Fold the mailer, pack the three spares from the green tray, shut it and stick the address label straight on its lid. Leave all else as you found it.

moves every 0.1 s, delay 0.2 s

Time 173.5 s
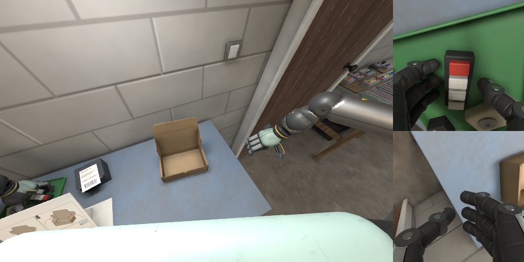C553 R566639327462593502408462493007t500487645i523512646m500512646r477512646e640552270 L316673282487599501495501400045t500532645i523469646m500470647r477470647e354557227 E497552

Lt500497500i500501500m500501500r500502500
Lt500494498i500501499m500502499r500503499
Lt500491497i500503499m500504498r500504498
hold
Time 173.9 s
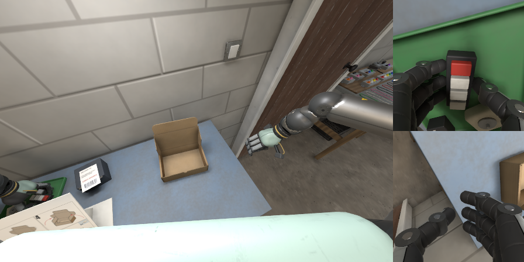C553 R566639327462593502408462493007t500487645i523512646m500512646r477512646e640552270 L316673282487599501495500400032t500525645i523476646m500476646r477477647e354556227 E497552

Lt500491498i500505500m500505499r500505499
Li500505499
hold
hold
hold
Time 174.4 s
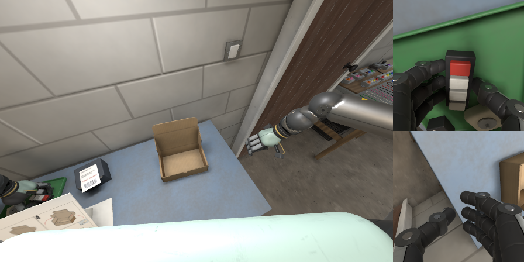C553 R566639327462593502408462493007t500487645i523512646m500512646r477512646e640552270 L316673282487599501495500400030t500524645i523476646m500477646r477477647e354557227 E497552

hold
L501488499
L503475500
L511463503
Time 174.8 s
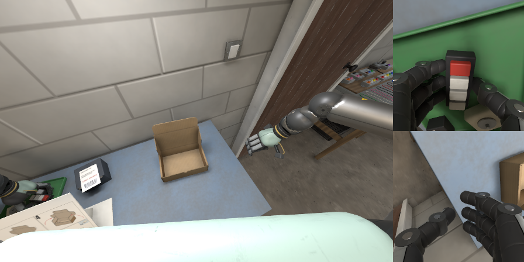C553 R566639327462593502408463493007t500487645i523512646m500512646r477512646e640552270 L316671281486599501495500400030t500524645i523477646m500477646r477477647e355556227 E497552

L521459505500502500500
L531463511502507499500
Re500500502 L539471517503511499500e502498487
L543481520504515499500e500501492
